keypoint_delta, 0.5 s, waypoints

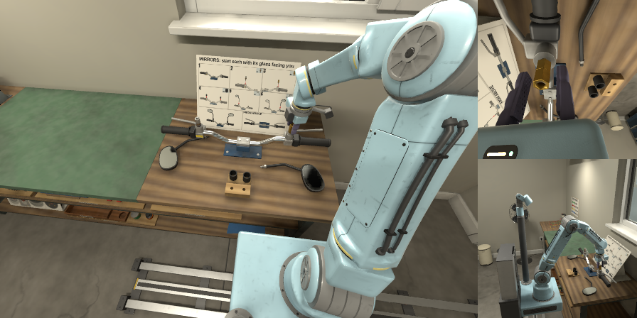R 194 491 478, -1 100 1, 14 1 -99, 35. Base. Camera 648, 0 81 58, 100 0 0

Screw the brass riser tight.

R504500510474500489526500511 B500500500
